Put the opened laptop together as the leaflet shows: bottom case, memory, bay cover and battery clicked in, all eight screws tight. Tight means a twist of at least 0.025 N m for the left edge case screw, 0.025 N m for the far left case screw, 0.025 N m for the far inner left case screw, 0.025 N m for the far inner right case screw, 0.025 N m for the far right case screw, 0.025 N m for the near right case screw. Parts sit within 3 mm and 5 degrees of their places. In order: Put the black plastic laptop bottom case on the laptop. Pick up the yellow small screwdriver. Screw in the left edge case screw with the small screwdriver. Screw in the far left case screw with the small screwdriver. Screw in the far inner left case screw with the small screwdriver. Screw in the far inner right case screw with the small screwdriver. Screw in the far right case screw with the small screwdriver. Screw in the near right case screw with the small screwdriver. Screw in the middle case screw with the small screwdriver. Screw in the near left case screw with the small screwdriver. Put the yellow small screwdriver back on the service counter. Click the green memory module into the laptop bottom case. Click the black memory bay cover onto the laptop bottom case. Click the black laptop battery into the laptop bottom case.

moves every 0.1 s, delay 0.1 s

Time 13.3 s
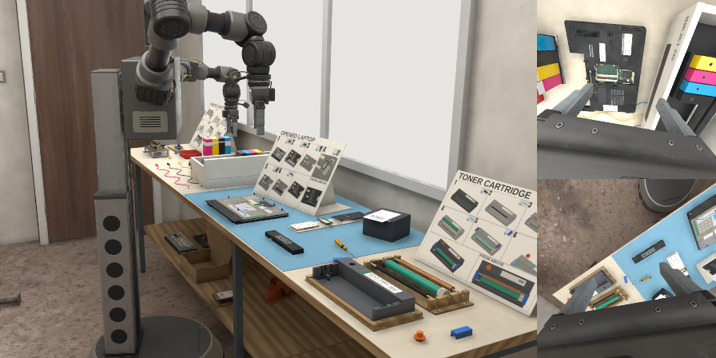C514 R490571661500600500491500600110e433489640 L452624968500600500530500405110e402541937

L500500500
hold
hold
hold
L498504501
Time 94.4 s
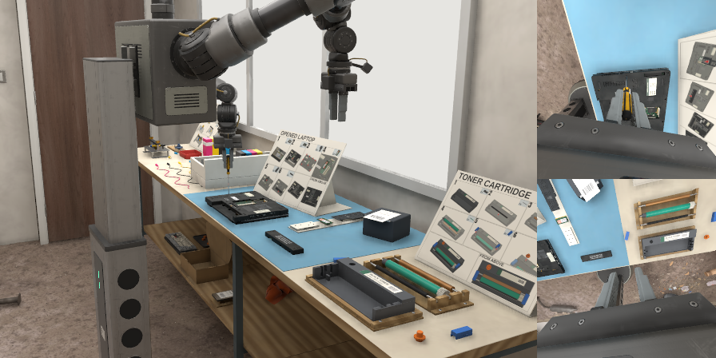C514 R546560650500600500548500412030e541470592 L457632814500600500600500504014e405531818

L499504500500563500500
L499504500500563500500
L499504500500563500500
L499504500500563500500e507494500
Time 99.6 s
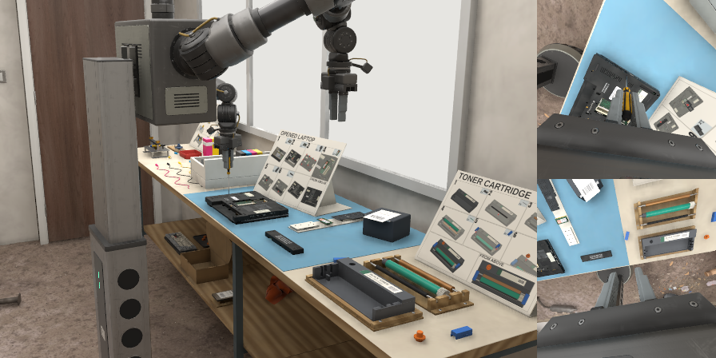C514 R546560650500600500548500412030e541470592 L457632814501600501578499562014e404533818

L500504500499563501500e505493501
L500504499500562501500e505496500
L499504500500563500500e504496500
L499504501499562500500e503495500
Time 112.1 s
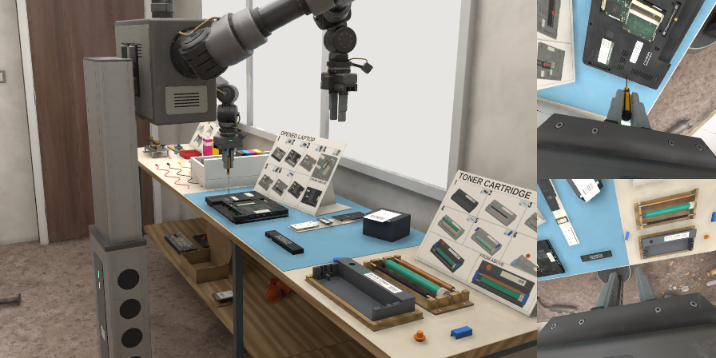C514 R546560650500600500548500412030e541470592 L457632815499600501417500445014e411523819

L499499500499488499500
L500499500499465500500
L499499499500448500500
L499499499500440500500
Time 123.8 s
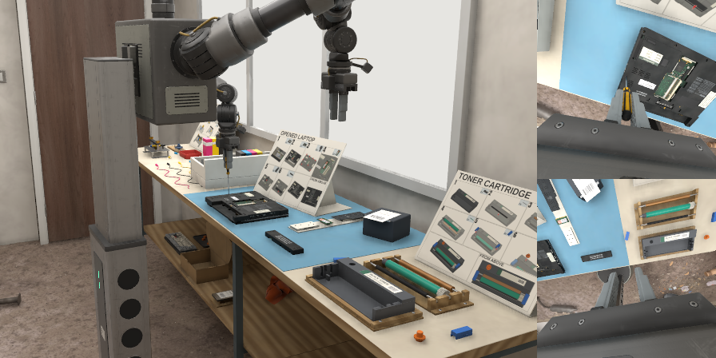C514 R546560650500600500548500412030e541470592 L457632814500600500565500424014e406528819

L501500499500439500500
L501500501499440500500
L500500501499439500500
L500500500500439500500
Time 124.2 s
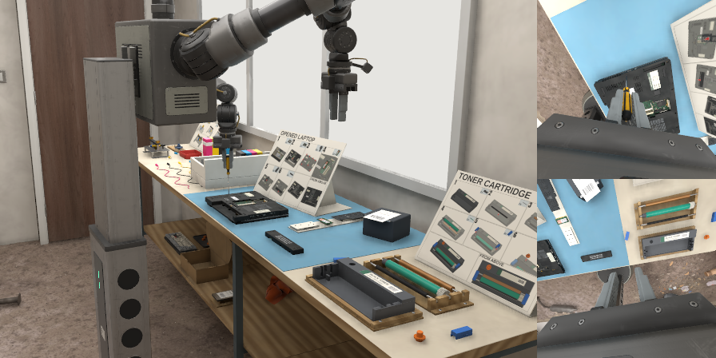C514 R546560650500600500548500412030e541470592 L457632814500600500600500500014e405530819

L501500500500440501500e501504499
L501500500500440501500
L501500500500440500500
L500501500500439500500
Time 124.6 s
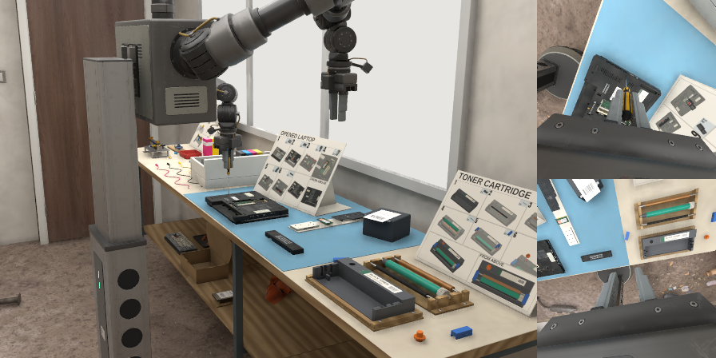C514 R546560650500600500548500412030e541470592 L457632815500600500566500575014e405532818

L500500500500439500500
L500500500500440500500e498504499
L500500500500439500500
L500502501499452500500
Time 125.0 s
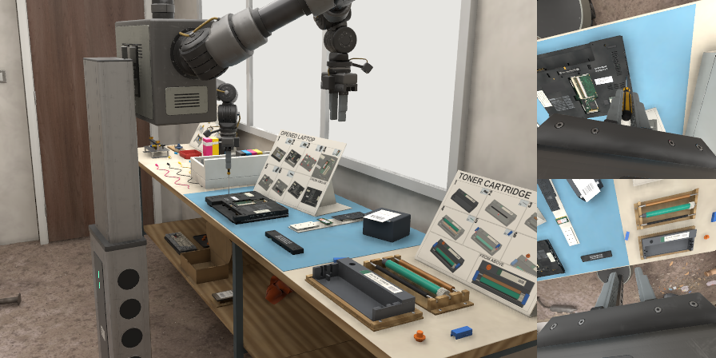C514 R546560650500600500548500412030e541470592 L457632815500600500486500599014e404535818

L500503501499474500500
L500504500500505500500
L499504500500535499500
L499504500500554499500e502493502
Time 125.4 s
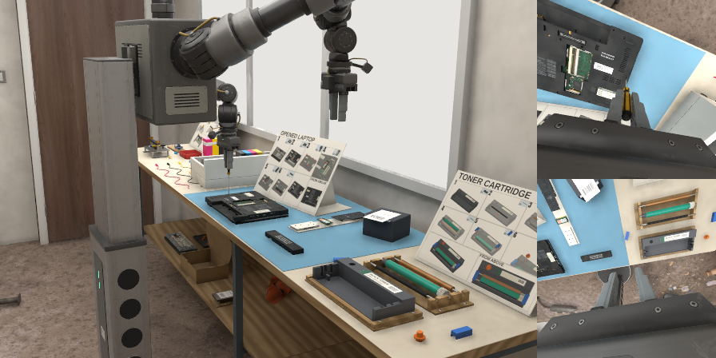C514 R546560650500600500548500412030e541470592 L457632815500600500450500586014e403536817

L500504499500561500500
L500504500500562500500
L500504500500562500500
L500504499500562500500
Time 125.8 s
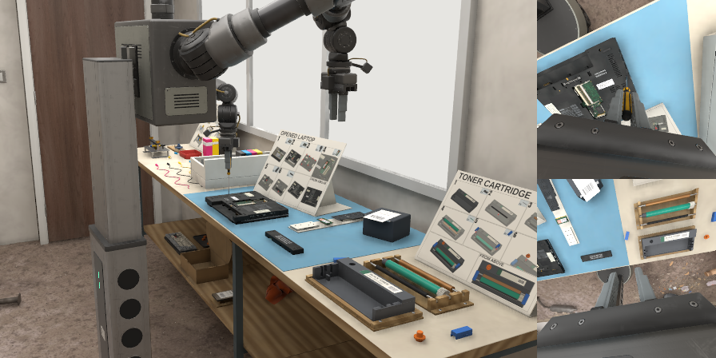C514 R546560650500600500548500412030e541470592 L457632815500600500526500597014e404534818

L500504499500562500500
L499504499500563499500e503494501
L499504500499563499500e502492501
L499504499500563500500
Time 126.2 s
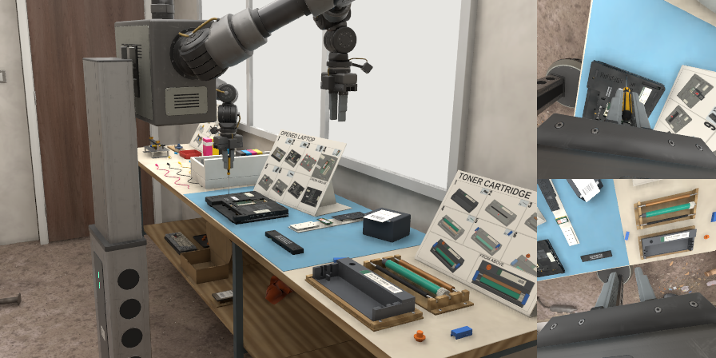C514 R546560650500600500548500412030e541470592 L457632814500600500589500545014e405532818

L499504499500562500500
L500504501499563500500
L499504501499563500500
L500504501499563500500e503492501
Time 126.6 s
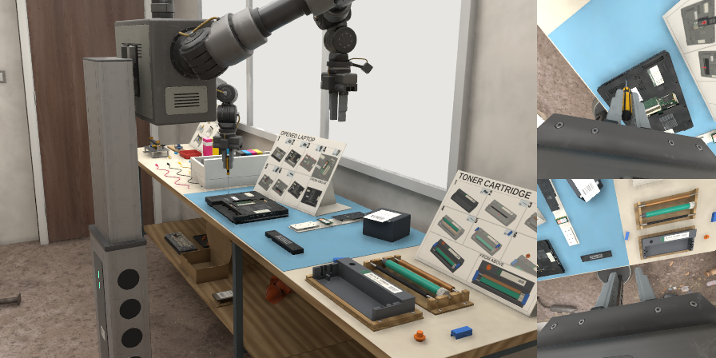C514 R546560650500600500548500412030e541470592 L457632814500600500592500462014e406529819

L498504500500563499500e504492501
L499504500500563500500
L500504500500562500500
L500504501499562500500
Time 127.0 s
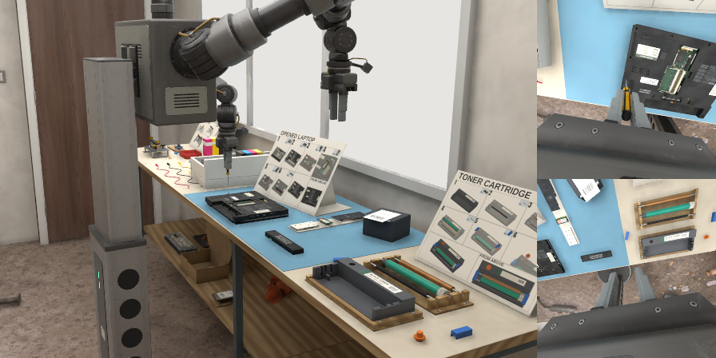C514 R546560650500600500548500412030e541470592 L457632815500600501531501405014e408526819

L500504501499563500500
L500504500500563500500
L500504500500563500500
L500504501499549500500
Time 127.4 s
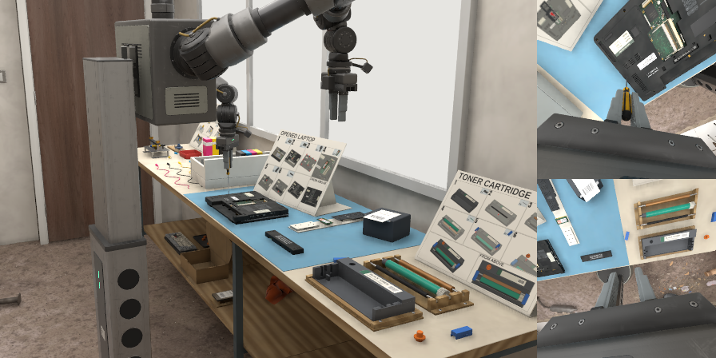C514 R546560650500600500548500412030e541470592 L457632815500600500448500415014e410524819

L500504501499526500500
hold
hold
hold
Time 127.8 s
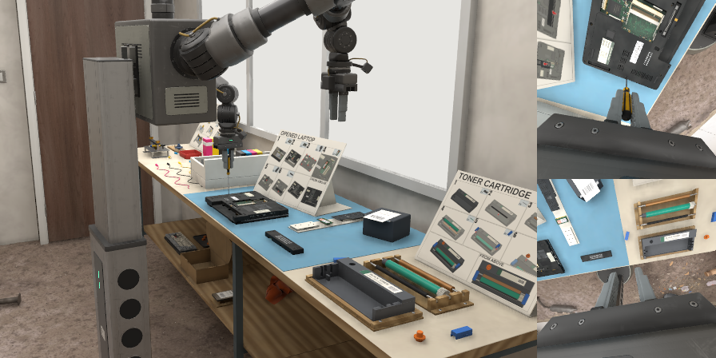C514 R546560650500600500548500412030e541470592 L457632815500600500417500444014e411523819

L499501500
L499499499500498499500
L500499499500478500500
L499499499500455500500
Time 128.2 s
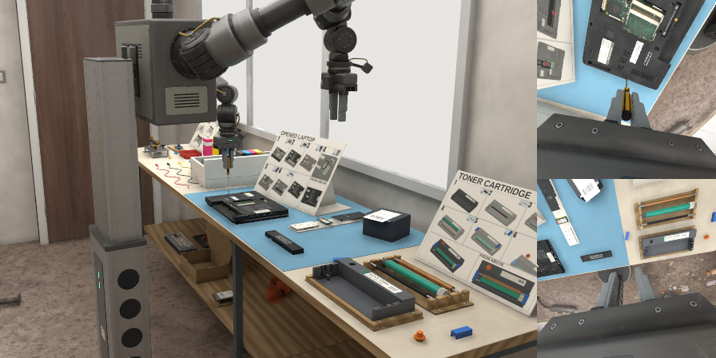C514 R546560650500600500548500412030e541470592 L457632815500600500417500444014e410523819

L499499499500442500500
L500499500500439500500
L500500500500439500500e496504500
L500500500500439500500
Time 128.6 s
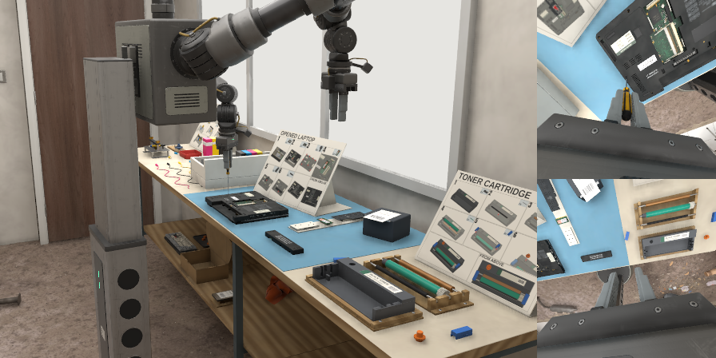C514 R546560650500600500548500412030e541470592 L457632815500600500475500403014e408525819

L500500499500439500500
L500500499500438500500
L500500499500439500500
L500500500500439500500e499505499
